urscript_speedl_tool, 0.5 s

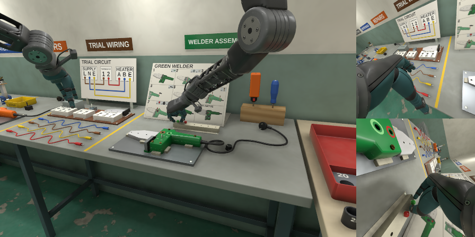R -19 362 913, 7 85 52, -99 0 13, 9, tips 15 30 124, 16 64 126, 6 43 74, -10 40 66. L -392 204 750, 14 99 7, 37 1 -93, 96, tips 15 12 123, 21 -106 124, 4 -106 125, -13 -107 122. Base. Camera 399, -2 36 93, 100 4 0

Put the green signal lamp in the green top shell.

speedl(in_tool([0.000, 0.000, 0.000, 0.00, 0.00, 0.00]), a=5) # right
rq_move(254) # right
set_thumb([-0.001, 0.014, 0.003]) # right
set_index([0.000, -0.007, -0.001]) # right
set_middle([0.000, 0.000, 0.000]) # right
set_ring([0.000, 0.000, 0.000]) # right
speedl(in_tool([0.000, 0.000, 0.000, 0.00, 0.00, 0.00]), a=5) # left
rq_move(0) # left
set_thumb([0.000, 0.000, 0.000]) # left
set_index([0.000, 0.000, 0.000]) # left
set_middle([0.000, 0.000, 0.000]) # left
set_ring([0.000, 0.000, 0.000]) # left
set_base([0.000, 0.000, 0.000])
